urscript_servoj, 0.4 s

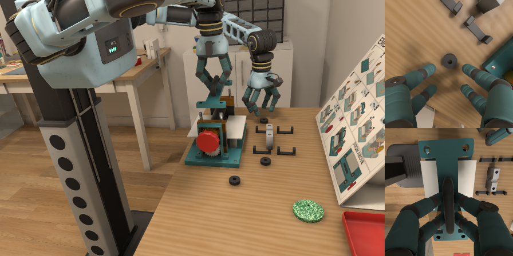R joints 109 19 -103 106 -75 79 -96, 393 -3 991, 0 0 -100, 100 -1 0, 2, tips 18 -10 131, 19 9 131, -19 11 131, -19 -8 130. L joints 76 35 -91 86 -101 80 -88, 512 150 845, -1 -1 -100, -76 -65 1, 38, tips 18 27 131, 19 -27 131, -19 -27 131, -19 27 131. Torso joints 693. Base. Camera 546 -757 1257, -26 85 -46, 96 24 -10
servoj([1.9033, 0.3266, -1.7993, 1.8426, -1.3008, 1.3771, -1.6824]) # right
rq_move(249) # right
set_thumb([0.018, -0.010, 0.131]) # right
set_index([0.019, 0.009, 0.131]) # right
set_middle([-0.019, 0.011, 0.131]) # right
set_ring([-0.019, -0.008, 0.130]) # right
servoj([1.3233, 0.6078, -1.5796, 1.4987, -1.7584, 1.4048, -1.5338]) # left
rq_move(169) # left
set_thumb([0.018, 0.027, 0.131]) # left
set_index([0.019, -0.027, 0.131]) # left
set_middle([-0.019, -0.027, 0.131]) # left
set_ring([-0.019, 0.027, 0.131]) # left
set_torso([0.693])
set_base([0.000, 0.000, 0.0000])

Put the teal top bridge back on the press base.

servoj([1.8782, 0.3571, -1.8176, 1.8761, -1.3421, 1.3201, -1.6503]) # right
rq_move(255) # right
set_thumb([0.018, -0.005, 0.129]) # right
set_index([0.019, 0.001, 0.127]) # right
set_middle([-0.019, 0.002, 0.128]) # right
set_ring([-0.019, 0.000, 0.127]) # right
rq_move(168) # left
set_base([0.000, 0.000, 0.0003])
